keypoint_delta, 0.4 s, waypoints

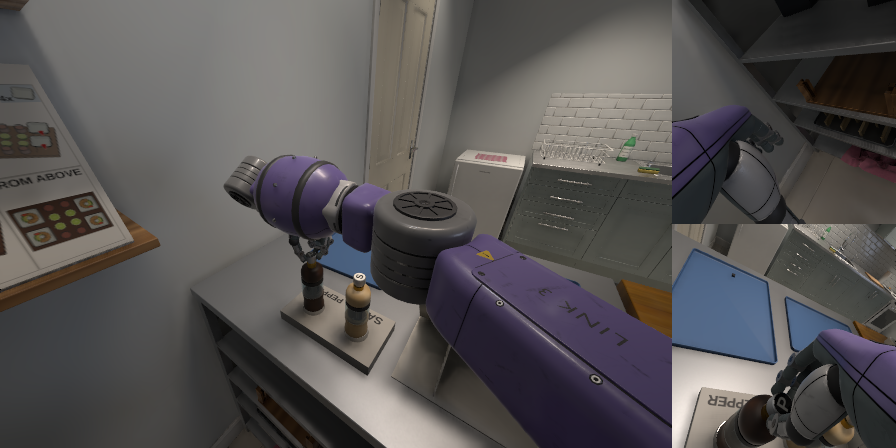R -58 331 462, 0 100 0, 86 0 51, 18, tips 15 30 124, 24 62 126, 6 63 124, -11 43 55. L -225 776 153, 1 100 0, 39 0 -92, 96, tips 15 12 123, 21 -106 124, 4 -106 125, -13 -107 122. Base. Head -6 29. Camera 1430, 0 48 88, 100 0 0

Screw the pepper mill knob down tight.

R500500500497500496503500503t500498500i500503500m500503500r500500500 L501500501499501499498500499t500500500i500500500m500500500 B499500500 E500500
